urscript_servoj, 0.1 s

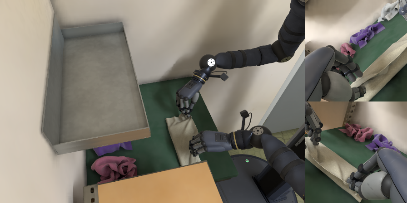R joints -19 13 11 106 61 -51 -36, 415 -224 59, 16 40 -90, 92 26 28, 0, tips 15 44 124, 23 48 125, 7 45 124, -13 47 122, -28 49 109. L joints 37 18 -97 95 -32 -62 93, 439 -71 54, 40 -17 -90, -83 35 -44, 15, tips 15 -32 125, 22 -62 125, 4 -62 125, -13 -62 121, -27 -63 110. Torso joints 915. Camera 713 286 818, -18 -62 -76, -96 28 -1
servoj([-0.3250, 0.2229, 0.1867, 1.8439, 1.0654, -0.8871, -0.6257]) # right
rq_move(255) # right
set_thumb([0.015, 0.044, 0.124]) # right
set_index([0.023, 0.048, 0.125]) # right
set_middle([0.007, 0.045, 0.124]) # right
set_ring([-0.013, 0.047, 0.122]) # right
set_little([-0.028, 0.049, 0.109]) # right
servoj([0.6409, 0.3151, -1.7007, 1.6612, -0.5521, -1.0765, 1.6231]) # left
rq_move(216) # left
set_thumb([0.015, -0.032, 0.125]) # left
set_index([0.022, -0.062, 0.125]) # left
set_middle([0.004, -0.062, 0.125]) # left
set_ring([-0.013, -0.062, 0.121]) # left
set_little([-0.027, -0.063, 0.110]) # left
set_torso([0.915])

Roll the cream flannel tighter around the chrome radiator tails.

servoj([-0.3254, 0.2234, 0.1870, 1.8439, 1.0672, -0.8870, -0.6271]) # right
set_thumb([0.019, 0.078, 0.105]) # right
set_index([0.018, 0.029, 0.116]) # right
set_middle([0.005, 0.038, 0.120]) # right
set_ring([-0.013, 0.048, 0.122]) # right
set_little([-0.027, 0.049, 0.109]) # right
servoj([0.6153, 0.3061, -1.7113, 1.6301, -0.6489, -1.0691, 1.6699]) # left
set_index([0.021, -0.062, 0.125]) # left
set_ring([-0.013, -0.061, 0.121]) # left
set_little([-0.027, -0.064, 0.110]) # left
